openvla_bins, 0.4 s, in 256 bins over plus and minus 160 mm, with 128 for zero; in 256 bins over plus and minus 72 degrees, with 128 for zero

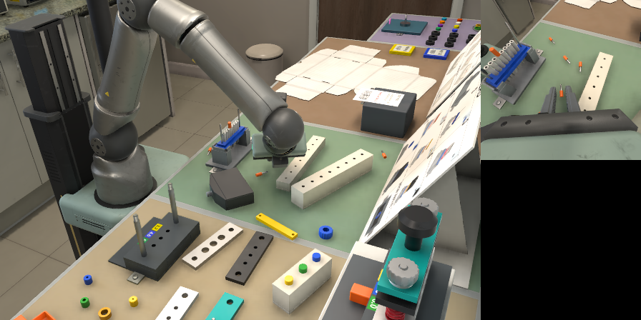R 82 -10 1107, 1 22 98, 100 -6 0, 18. Camera 623, -6 -84 -54

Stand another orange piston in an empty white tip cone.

129 129 129 128 128 128 42
